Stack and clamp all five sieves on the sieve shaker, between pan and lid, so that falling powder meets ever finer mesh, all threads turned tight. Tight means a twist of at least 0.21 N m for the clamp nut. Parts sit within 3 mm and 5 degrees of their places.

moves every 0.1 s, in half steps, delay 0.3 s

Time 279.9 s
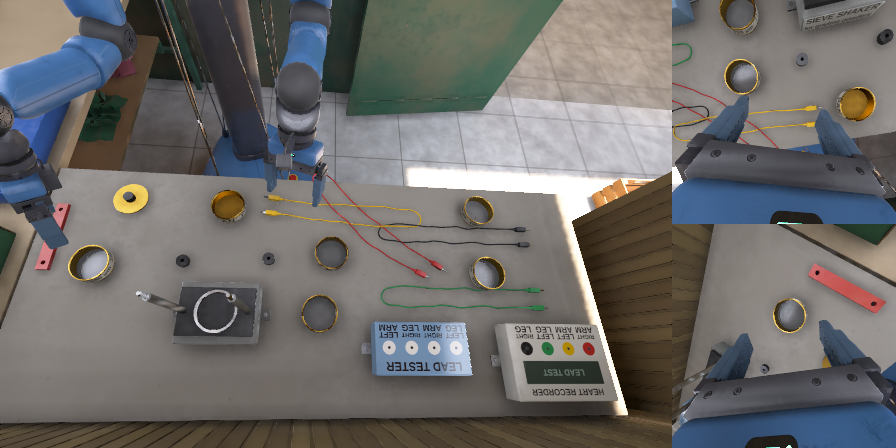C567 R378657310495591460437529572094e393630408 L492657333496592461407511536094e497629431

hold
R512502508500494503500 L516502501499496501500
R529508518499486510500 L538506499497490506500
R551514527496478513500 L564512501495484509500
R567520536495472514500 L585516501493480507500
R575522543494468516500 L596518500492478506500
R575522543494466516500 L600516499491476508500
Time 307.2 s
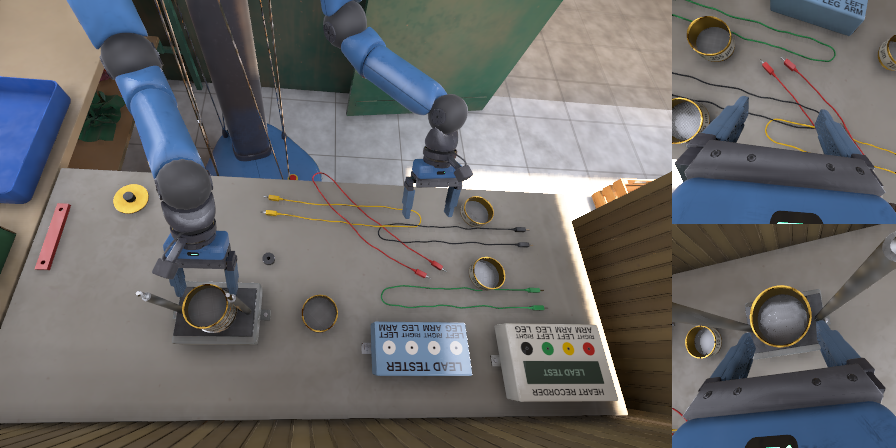C567 R454660283500585447400500501087e415621383 L571670330501581441400500499094e519625426

R414468533497508500500 L509490505535570475500
R408468531497508500500 L512490505535570467500
R408466531496510502500 L517490505532570461500
R410466532496510502500 L521490503526568459500
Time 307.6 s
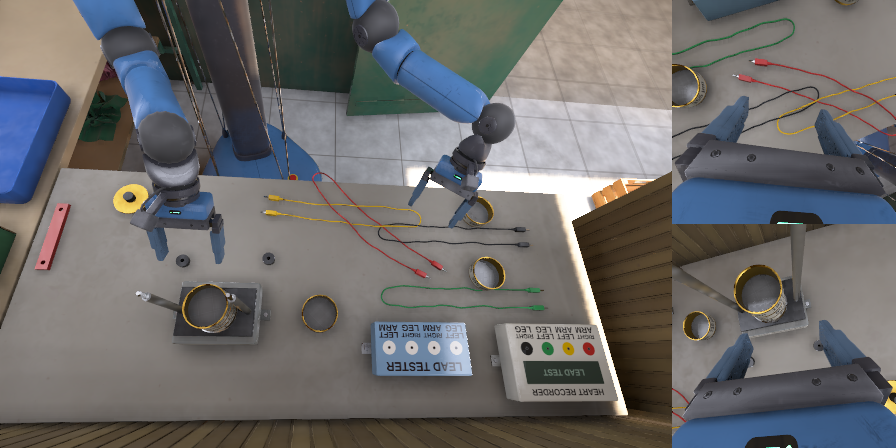C567 R444653297498584445400500504094e408627396 L572667330474588461417501556094e533615412

R415468532496508502500 L521488500519570461500
R429474525496508502500 L518486498510576474500
R449480518497506500500 L515484492501580490500
R472488510 L515484489499584499500
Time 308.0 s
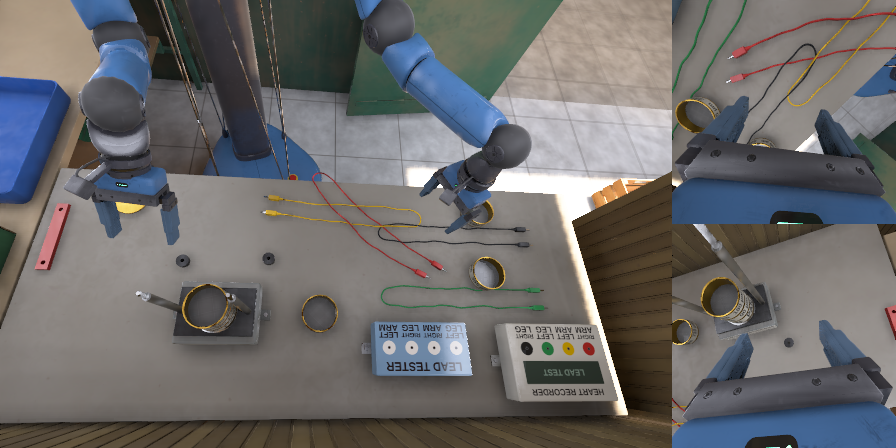C567 R424646304494582443401500511094e400630405 L576665331489599494458501591094e535605399

L516486491500586500500
L515486492500584500500
L514486491500584500500
L514484491500586500500
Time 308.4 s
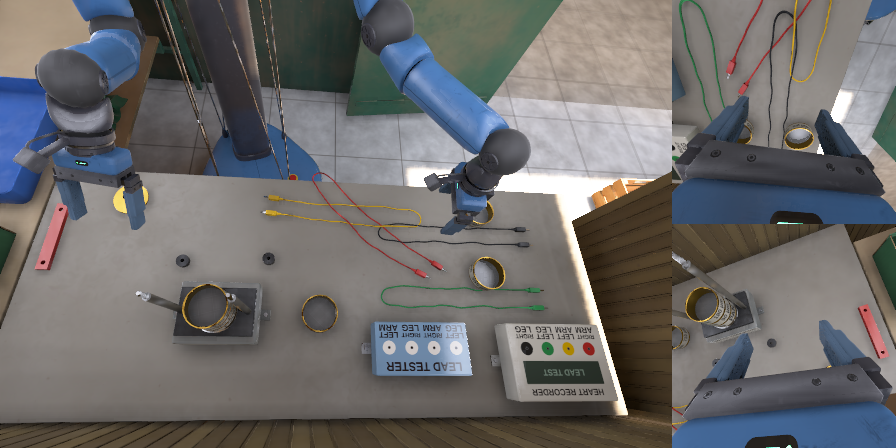C567 R412641308492581442401501514094e397630411 L579662329500600500518500598094e535603396

L515484492500586500500
L514484494500584500500
L514484491500584500500
L514484491500584500500
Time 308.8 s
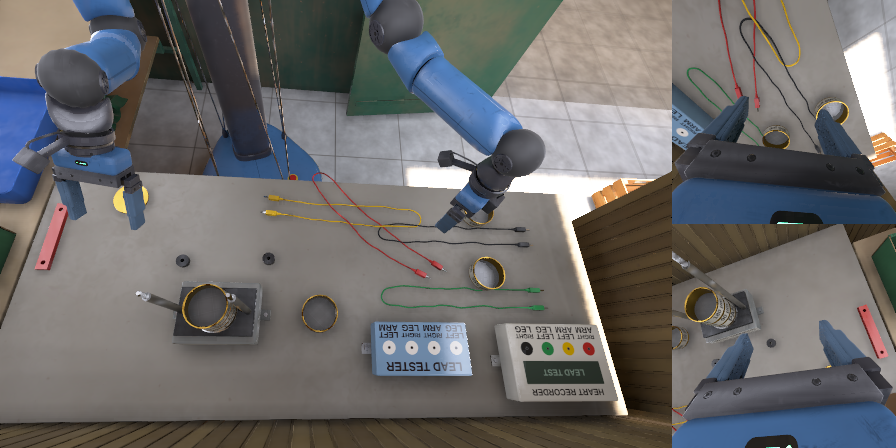C567 R412641308492581442401500514094e397630411 L583659327500600500574500567094e537599393

L514484491500586500500
R500500500 L515486489500586500500
L516484488501584499500
L516484491508582494500
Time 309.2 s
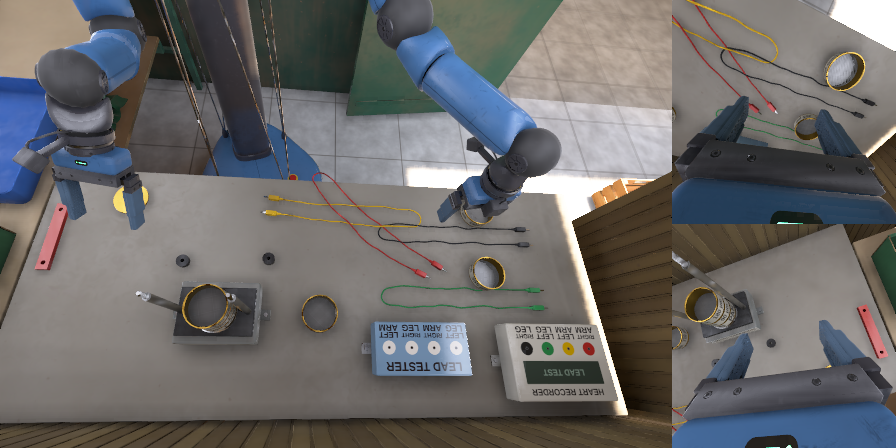C567 R412641308492581442401500514094e397630411 L586656325500600500600500509094e540595391

L521484492516578488500
L524486492527572476500
L526484491532568464500
L528484487529566456500
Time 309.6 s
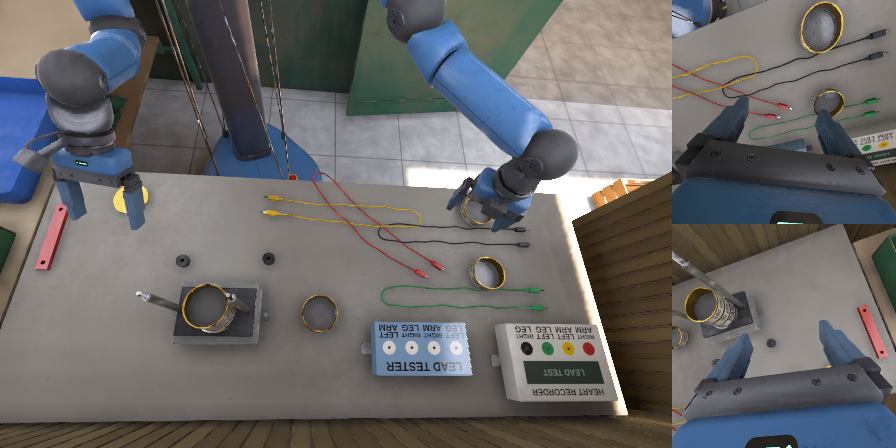C567 R412641308492581442401500514094e397630411 L590653323502600502585500447094e542588387

L530482484523566451500
L533482481516566450500
L533480476510568453500
L531482469504574466500
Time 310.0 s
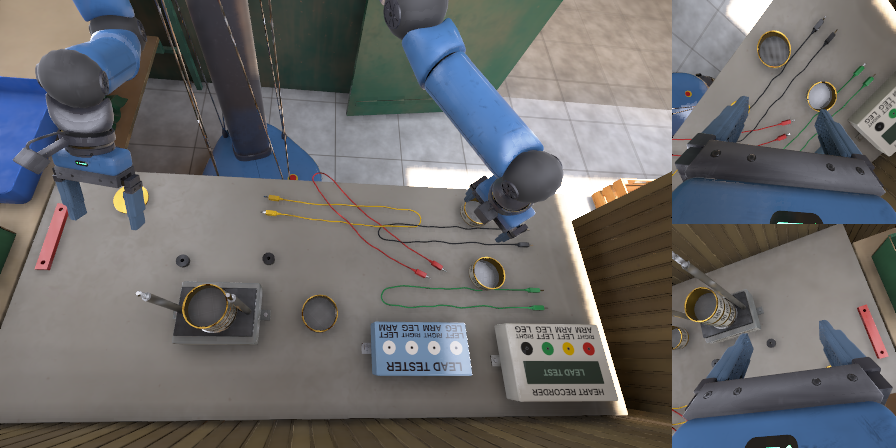C567 R412641308492581442401500514094e397630411 L596649320531594515545500411094e538583380

L528484463498580482500
L528484460497582492500
L525484460498580496500
L521486465499568499500
